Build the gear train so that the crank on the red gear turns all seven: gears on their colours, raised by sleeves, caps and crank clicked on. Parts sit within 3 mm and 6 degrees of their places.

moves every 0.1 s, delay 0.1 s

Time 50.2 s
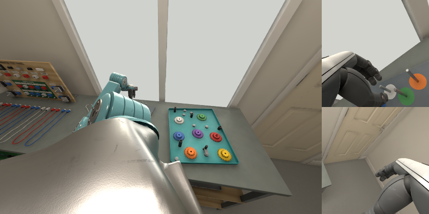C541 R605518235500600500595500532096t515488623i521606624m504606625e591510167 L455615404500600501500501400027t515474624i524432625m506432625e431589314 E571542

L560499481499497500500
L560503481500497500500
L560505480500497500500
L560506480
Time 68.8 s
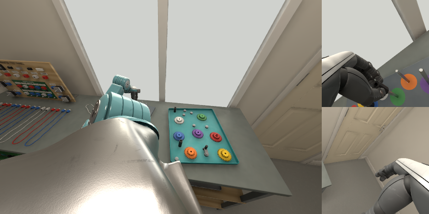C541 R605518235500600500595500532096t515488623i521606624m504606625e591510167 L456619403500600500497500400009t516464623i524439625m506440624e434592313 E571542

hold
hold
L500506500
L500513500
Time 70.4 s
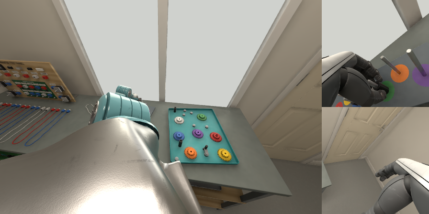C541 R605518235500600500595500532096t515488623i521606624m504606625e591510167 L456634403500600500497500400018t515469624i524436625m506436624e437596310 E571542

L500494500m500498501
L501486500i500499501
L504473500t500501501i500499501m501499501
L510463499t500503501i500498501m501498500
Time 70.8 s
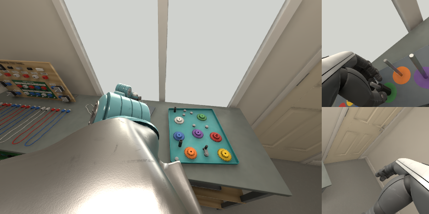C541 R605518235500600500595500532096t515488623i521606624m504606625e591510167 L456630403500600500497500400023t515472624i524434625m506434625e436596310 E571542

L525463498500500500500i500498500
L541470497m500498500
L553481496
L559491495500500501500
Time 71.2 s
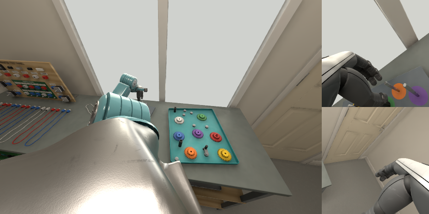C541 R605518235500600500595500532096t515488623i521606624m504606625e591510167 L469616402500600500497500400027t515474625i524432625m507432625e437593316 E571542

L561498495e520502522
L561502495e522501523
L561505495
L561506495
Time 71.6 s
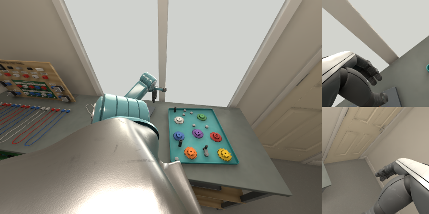C541 R605518235500600500595500532096t515488623i521606624m504606625e591510167 L498615400499600500497500400028t515474625i524432625m506432625e448594328 E571542

L561506495
L560507495
L553510496
L544514496
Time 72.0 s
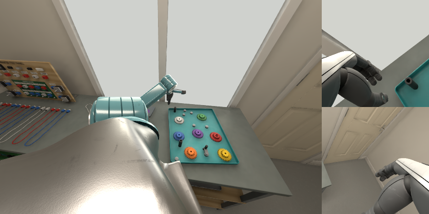C541 R605518235500600500595500532096t515488623i521606624m504606625e591510167 L520618398499600500497500400028t515474625i524432625m506432625e459594335 E571542

L527516497
L513515499
L503509500
L500503500
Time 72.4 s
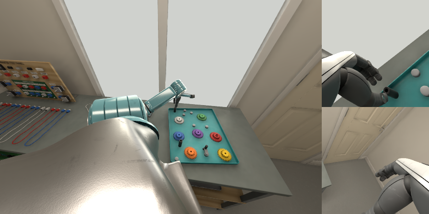C541 R605518235500600500595500532096t515488623i521606624m504606625e591510167 L530624397499600500497500400028t515474625i524432625m506432625e468596337 E571542

hold
hold
L499504500
L499510501
L499517501500500499500
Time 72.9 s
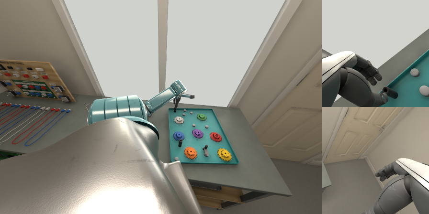C541 R605518235500600500595500532096t515488623i521606624m504606625e591510167 L529625398499600500497500400028t515474625i524432625m506432625e468596336 E571542

L500522500e496504495
L500520500
L500515500
L500508500
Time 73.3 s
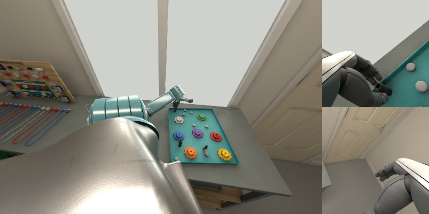C541 R605518235500600500595500532096t515488623i521606624m504606625e591510167 L529633398500600500497500400028t515474625i524432625m506432625e467598334 E571542

hold
L500500500
Lt500496500i500503500m500503500
Lt500494500i500509500m500509500
Lt500494500i500511500m500511500
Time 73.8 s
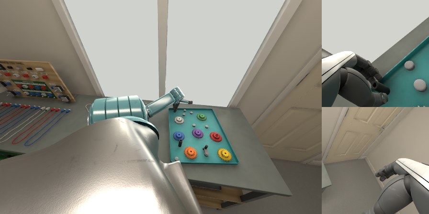C541 R605518235500600500595500532096t515488623i521606624m504606625e591510167 L529634398500600500497500400027t515474625i524432625m506432625e467598334 E571542

Lt500495500i500506500m500506500
Lt500495500i500504500m500504500
Lt500496499i500502499m500502499
Lt501491497i499505498m500505498
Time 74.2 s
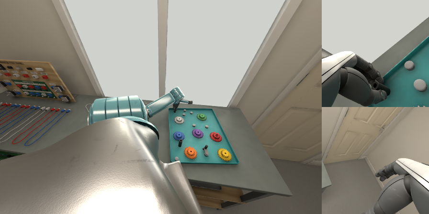C541 R605518235500600500595500532096t515488623i521606624m504606625e591510167 L529634398500600500497500400013t515468625i524441626m507441626e467598334 E571542

Lt501485494i498507497m499507496
Li498507497m499507496
Lt501485495i498508497m499508496
Lm500508497
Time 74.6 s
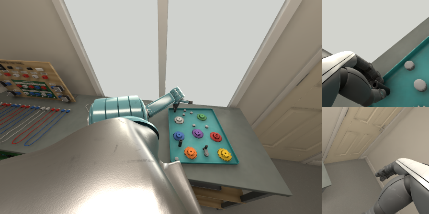C541 R605518235500600500595500532096t515488623i521606624m504606625e591510167 L529634398500600500497500400009t515466624i524442625m506442625e467598334 E571542

hold
Lm500507497
L500499500
L499494500
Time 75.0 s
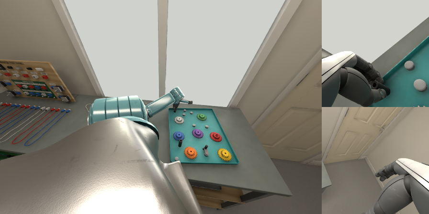C541 R605518235500600500595500532096t515488623i521606624m504606625e591510167 L529634398500600500497500400009t515466624i523442625m506442625e467598334 E571542

L496487501
L486480502
L473474504
L460474506
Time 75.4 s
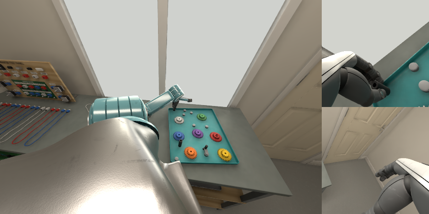C541 R605518235500600500595500532096t515488623i521606624m504606625e591510167 L527630398500600500497500400009t515466624i523442625m506442625e465597335 E571542

L451476507
L446479507500500501500
L444481508
L444482508
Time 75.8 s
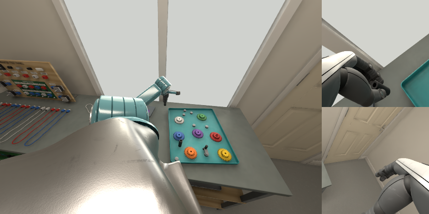C541 R605518235500600500595500532096t515488623i521606624m504606625e591510167 L508619401500600500497500400009t515466624i523442625m506442625e452594332 E571542

L445482508
L445482508
L446484507t500485496i499508498e479491489
L454492506e482492490
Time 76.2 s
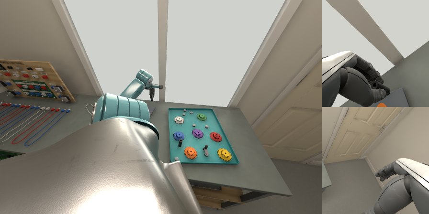C541 R605518235500600500595500532096t515488623i521606624m504606625e591510167 L481611404500600500497500400009t515466624i523442625m506442625e440590325 E571542

L464500505
L479507503
L491510501
L498508500
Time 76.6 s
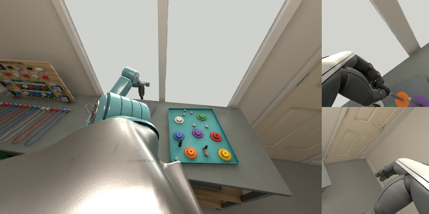C541 R605518235500600500595500532096t515488623i521606624m504606625e591510167 L469610406500600500497500400009t515467624i524443625m506442625e437589322 E571542

L500504500
hold
hold
hold
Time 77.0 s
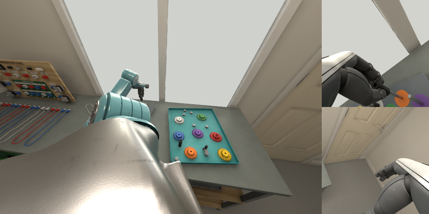C541 R605518235500600500595500532096t515488623i521606624m504606625e591510167 L468612406500600500497500400009t515467624i524443625m506442625e436590321 E571542

L501502501
L502504501
L502505501
L500506500
L500506500
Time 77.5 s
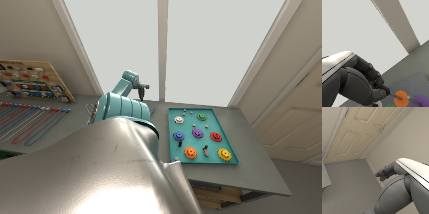C541 R605518235500600500595500532096t515488623i521606624m504606625e591510167 L468614406500600500497500400009t515467624i524443625m506442625e437591321 E571542

L500506500
hold
hold
hold
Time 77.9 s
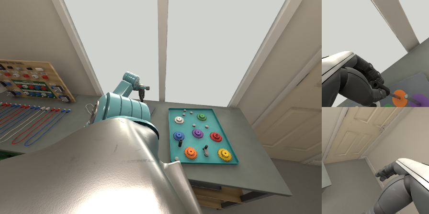C541 R605518235500600500595500532096t515488623i521606624m504606625e591510167 L468616406500600500497500400009t515467624i524443625m506442625e437591320 E571542

L500504500
L500509500
L500516500
L500522499
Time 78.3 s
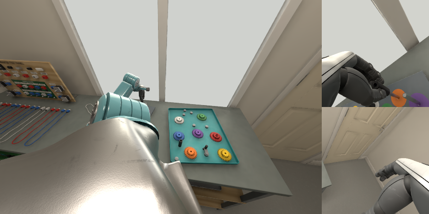C541 R605518235500600500595500532096t515488623i521606624m504606625e591510167 L468618406500600500497500400009t515467624i524443625m506442625e437592320 E571542

L500526499
L500526500
L500521500
L500516500t500488496i499505498m500505498
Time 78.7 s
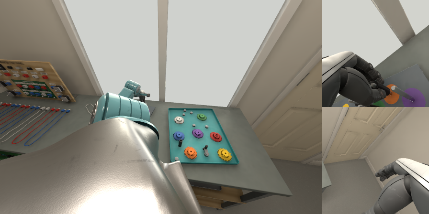C541 R605518235500600500595500532096t515488623i521606624m504606625e591510167 L468630406500600500497500400009t515467624i524443625m506442625e439595316 E571542

L500509500t500496499i500502499m500502499
L500504500t500501500i500499500m500499500
Lt500501500i500499500m500499500
Lt500502500i500498500m500498500
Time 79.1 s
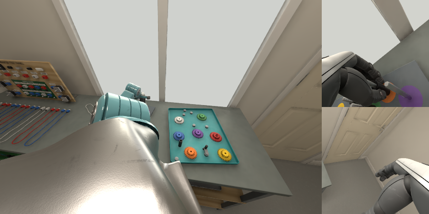C541 R605518235500600500595500532096t515488623i521606624m504606625e591510167 L468632406500600500497500400012t514468625i524442626m506441625e440596316 E571542

L500500500t500502500i500498500m500498500
Lt500505500i500493500m500494500
Li499493500m500494500
Lt501503500
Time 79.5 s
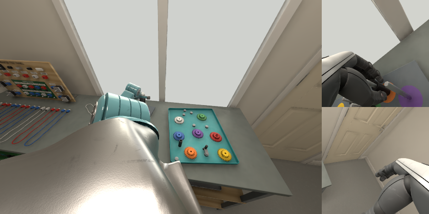C541 R605518235500600500595500532096t515488623i521606624m504606625e591510167 L468632406500600500497500400020t514472625i524437625m506437625e440596316 E571542

hold
L500499500t501500500i500499500
L500492500
L500483500
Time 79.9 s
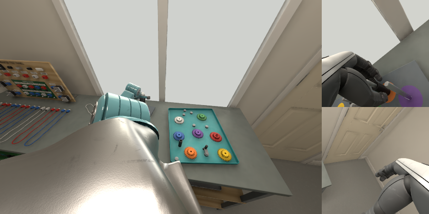C541 R605518235500600500595500532096t515488623i521606624m504606625e591510167 L468632406500600500497500400025t515473625i524434625m506434625e440596316 E571542

L502469498499502500500
L505457494499505500500t500501500i500498500m500498500
L514456482500512500500
L524463469500519500500
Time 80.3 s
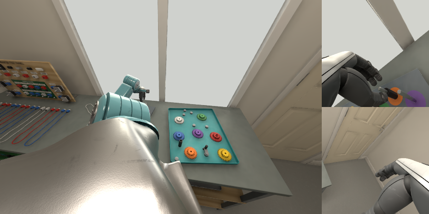C541 R605518235500600500595500532096t515488623i521606624m504606625e591510167 L471615403500600500488500401027t515474625i524432625m506432625e436592318 E571542

L531477460500524500500
L533489457499527500500
L533497458499528500500
L532501459499528500500
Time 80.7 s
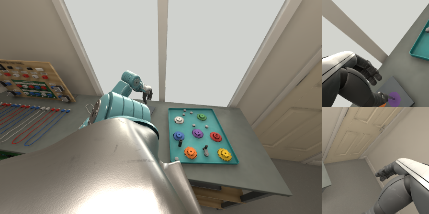C541 R605518235500600500595500532096t515488623i521606624m504606625e591510167 L483609388499600500457500409028t515474625i524432625m506432625e433591315 E571542

L532505460499529499500e493497490
L531506461499529499500
L530506461499528499500
L530505462499528499500
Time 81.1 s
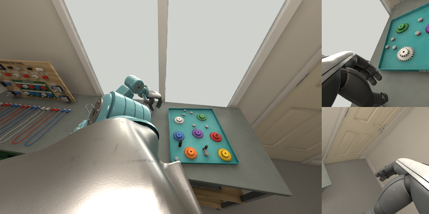C541 R605518235500600500595500532096t515488623i521606624m504606625e591510167 L496610371499600500425500434028t515474625i524432625m506432625e430590310 E571542

L531505462499529500500
L531505462500529500500
L531505461500528499500
L532505460499528499500
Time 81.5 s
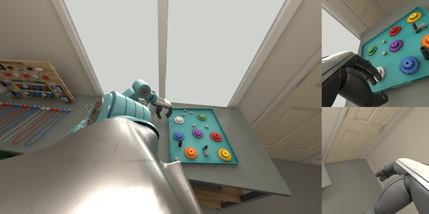C541 R605518235500600500595500532096t515488623i521606624m504606625e591510167 L510613353499600501403500475028t515474625i524432625m506432626e430589313 E571542

L533506458499528500500
L534507458499528500500
L533510459499525499500
L529514463500522499500
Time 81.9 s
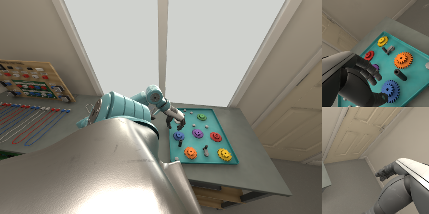C541 R605518235500600500595500532096t515488623i521606624m504606625e591510167 L523615337499600500401499511028t515474625i524431625m506432626e434588320 E571542

L519516475500514500500
L510515489499507500500
L503510497
hold
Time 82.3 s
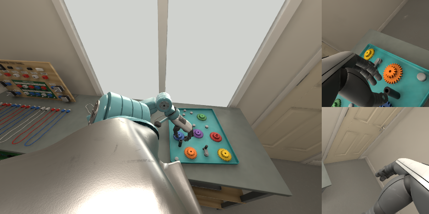C541 R605518235500600500595500532096t515488623i521606624m504606625e591510167 L530622328499600500404499529028t515474625i524431625m506432626e439589326 E571542

L500501500
hold
hold
L500505500501500499500
L500511500
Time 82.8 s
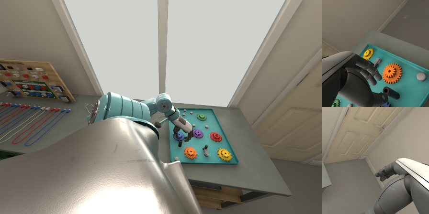C541 R605518235500600500595500532096t515488623i521606624m504606625e591510167 L530622328499600499404500528028t515474625i524431625m506432626e439589325 E571542

L499520500
L500526500e500508489
L500524500e500508490
L500517500e501505493
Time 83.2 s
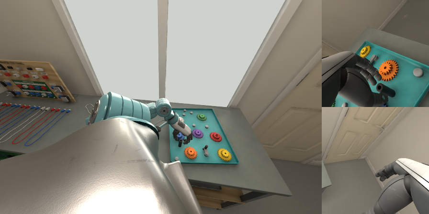C541 R605518235500600500595500532096t515488623i521606624m504606625e591510167 L530630328500600500404500528028t515474625i524431625m506432626e439591322 E571542

L500509500
hold
hold
Lt500496500i500503500m500503500
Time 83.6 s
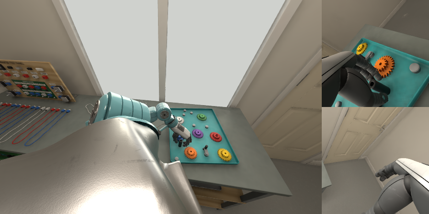C541 R605518235500600500595500532096t515488623i521606624m504606625e591510167 L530634328500600500404500528028t515474625i524431625m506432626e439593320 E571542

Lt500494500i500509500m500509500
Lt500494500i500511500m500511500
Lt500495500i500506500m500506500
Lt500495500i500505500m500504500
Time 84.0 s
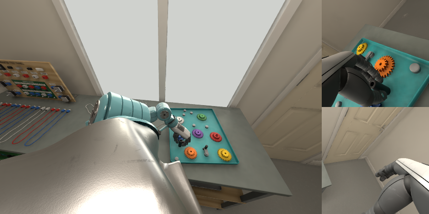C541 R605518235500600500595500532096t515488623i521606624m504606625e591510167 L530634328500600500404500528014t515469625i524440626m507440626e439593320 E571542

Lt500497499i500502499m500502499
Lt501492497i499505498m500505498
Lt501486495i499507497m499507496
Lt502484494i499507497m499507496
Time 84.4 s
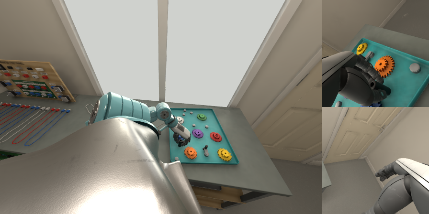C541 R605518235500600500595500532096t515488623i521606624m504606625e591510167 L530634328500600500404500528010t515467624i524442625m507442625e439593320 E571542

Lt501485495i498508498m499508497
Lm500507497
Li498508497
hold
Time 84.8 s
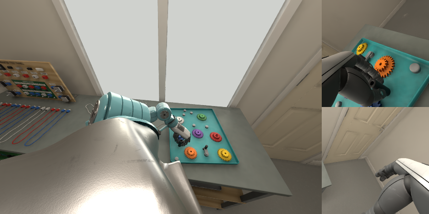C541 R605518235500600500595500532096t515488623i521606624m504606625e591510167 L530634328500600500404500528009t515466624i524442626m506442625e439593320 E571542

L500499500
L499493501
L496485505500498500500
L487478517500492500500
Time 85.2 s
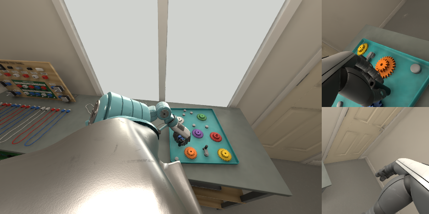C541 R605518235500600500595500532096t515488623i521606624m504606625e591510167 L529632329500600500404500528009t515466624i524442625m506443625e439592320 E571542

L477473529500485500500
L468475540500479500500
L463480547500475500500
L461483549500473501500
